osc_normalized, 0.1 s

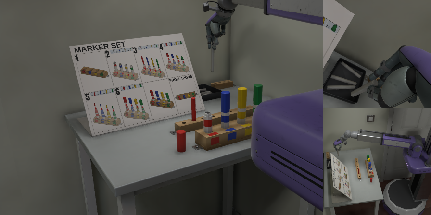R 838 -178 215, 1 0 -100, 99 -14 1, 5, tips 16 38 122, 24 61 123, 6 56 123, -8 30 70, -17 31 63. Base. Camera -241 501 425, 87 -37 -33, -41 -91 -5

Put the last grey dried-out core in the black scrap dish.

[0.089, 0.069, -0.077, 0.003, -0.048, 0.065, 1.00, 0.000, 0.000, 0.000, 0.000, 0.000, 0.000, 0.000, 0.000, 0.000, 0.000, 0.000, 0.000, 0.000, 0.000, -0.007, 0.000, 0.000, 0.000]
